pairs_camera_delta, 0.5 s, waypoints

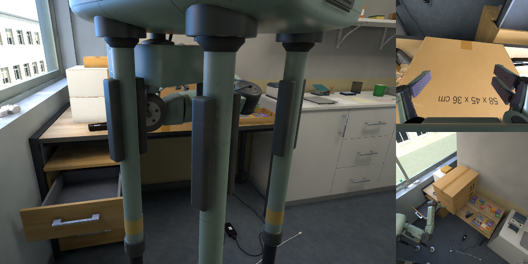R -131 -178 1215, -20 61 77, -94 10 -32, 120. Base. Camera 1194, 2 -94 -33

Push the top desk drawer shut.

position x=-97 y=+80 z=-37 rotation rx=-7.5 ry=-15.0 rz=-15.7 grip=-59 | base forward=+0 left=+1 turn_left=+0.0
